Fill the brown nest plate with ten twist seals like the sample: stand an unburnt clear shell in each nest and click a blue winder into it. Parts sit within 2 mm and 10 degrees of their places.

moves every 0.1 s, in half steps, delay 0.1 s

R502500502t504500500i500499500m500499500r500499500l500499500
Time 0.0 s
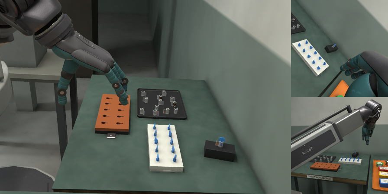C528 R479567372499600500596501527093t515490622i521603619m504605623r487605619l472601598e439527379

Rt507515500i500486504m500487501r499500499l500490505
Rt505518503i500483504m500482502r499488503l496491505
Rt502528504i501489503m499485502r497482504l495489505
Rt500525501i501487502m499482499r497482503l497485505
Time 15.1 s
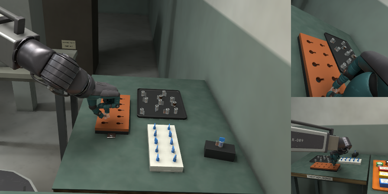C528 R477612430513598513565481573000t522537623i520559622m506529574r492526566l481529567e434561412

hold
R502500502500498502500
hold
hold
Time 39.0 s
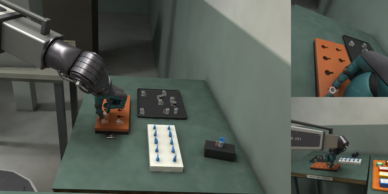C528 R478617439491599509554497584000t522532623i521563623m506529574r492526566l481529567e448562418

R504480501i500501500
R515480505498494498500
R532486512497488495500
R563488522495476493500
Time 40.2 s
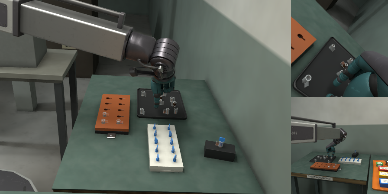C528 R521612453510600500498500600000t521532623i521564623m506529574r492526566l481529567e496558430

R540514512502484492500
R517508505
R506502501500498498500
R500500500
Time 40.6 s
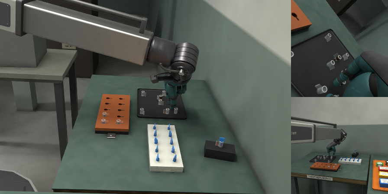C528 R532615457515599502484500599000t521532623i521564623m506529574r492526566l481529567e508561433

hold
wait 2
R500498500
hold
hold
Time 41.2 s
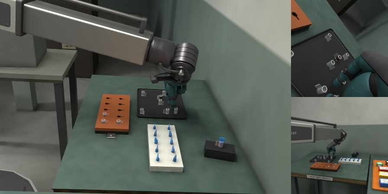C528 R532615457516599502484500599000t521532623i521564623m506529574r492526566l481529567e507561433

hold
R491508496500502500500
R483518493500504498500
R487520495500504498500
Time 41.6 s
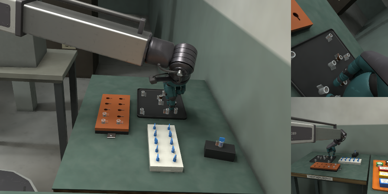C528 R530616456516599502485500599000t521532623i521564623m506529574r492526566l481529567e506561433

R494516497
R498510500
hold
hold
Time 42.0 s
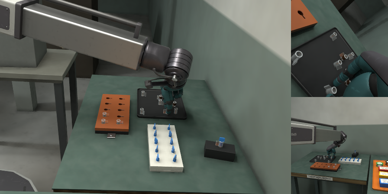C528 R529619456517599502486500599000t521532623i521564623m506529574r492526566l481529567e504564432

hold
Rt500505500i500494499
hold
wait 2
Rt499503499i500496499
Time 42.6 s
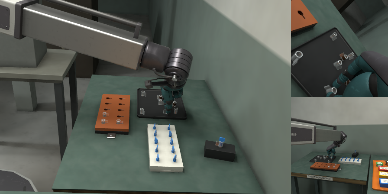C528 R529619456517599502486500599000t521535623i521560622m506529574r492526566l481529567e504564432

Rt499504498i500495499
Ri500495499
Rt501504498
Rt502506498i500495499
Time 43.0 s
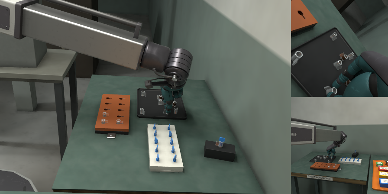C528 R529619456517599502486500599000t520535622i521558622m506529574r492526566l481529567e504564432

Rt502508498
hold
hold
R500492500
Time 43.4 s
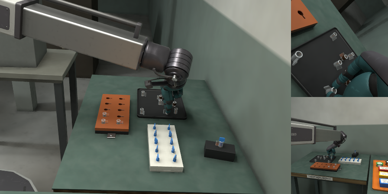C528 R529619456517599502486500599000t522536622i522558622m506529574r492526566l481529567e504564432

R500482500
R500470500
R500464500500502500500
R498464498500510502500
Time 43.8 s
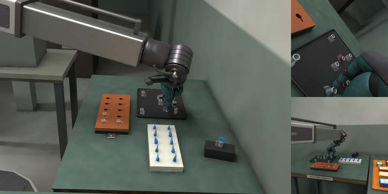C528 R529616456517599502486500599000t522536623i522558622m506529574r492526566l481529567e503561432

R493468497500520502500
R483480493501540504500
R476490489501558504500
R470496486501570504500
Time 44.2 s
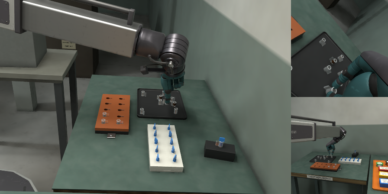C528 R527609455515599499502500600000t522536623i522558622m506529574r492526566l481529567e498555432

R468496486501576504500
R466496485503578505500
R466498485503578505500
R464498485503578505500
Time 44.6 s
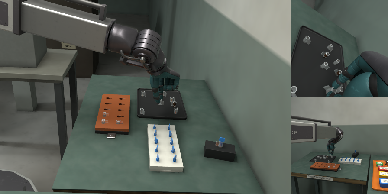C528 R520608452509599494553500585000t522536623i522558622m506529574r492526566l481529567e479554434

R464498485506580503500
R464500485506580503500
R464500485504578503500
R464500487504578501500
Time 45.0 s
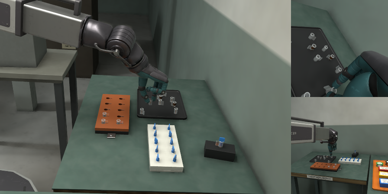C528 R512608448502600495591500541000t522536623i522558622m506529574r492526566l481529567e463553440

R464500487504580501500
R464502487504580499500
R464502487504578499500
R462504488504578499500
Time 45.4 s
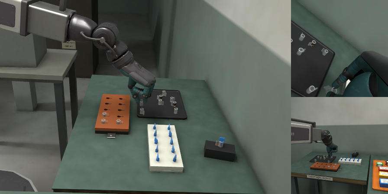C528 R504608445500600498599500484000t522536623i522558622m506529574r492526566l481529567e451553449

R462504488504580499500
R463504489502580498500
R463506489502580498500
R463510491502580498500
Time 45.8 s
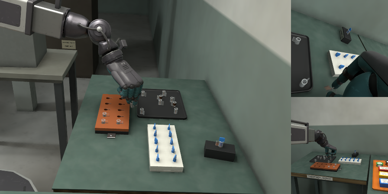C528 R496608443503600502574499433000t522536623i522558622m506529574r492526566l481529567e447553458

R465514491501578496500
R469516492500572498500
R473516493500562498500
R480514496500544500500
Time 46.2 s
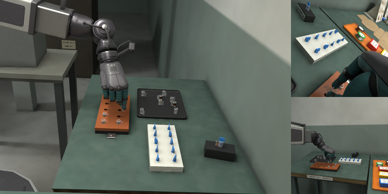C528 R488610441508600501527499404000t522536623i522558622m506529574r492526566l481529567e449556465

R488510498500528502500
R496506499500514502500
hold
R502500500
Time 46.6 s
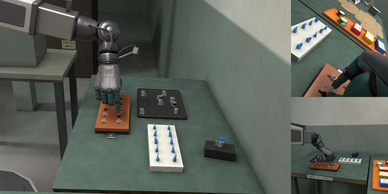C528 R485612440509600500504499400000t522536623i522558622m506529574r492526566l481529567e451557466

hold
R502502500
R502508500504498503500
R504512501506498503500
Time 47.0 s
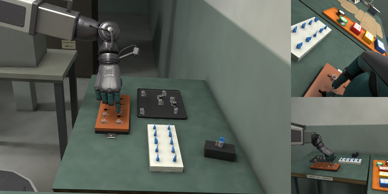C528 R485613440508600500504499400000t522536623i522558622m506529574r492526566l481529567e452557466

R502514498506498503500
R502510498
R500506500500500508500
R502502500499500516500
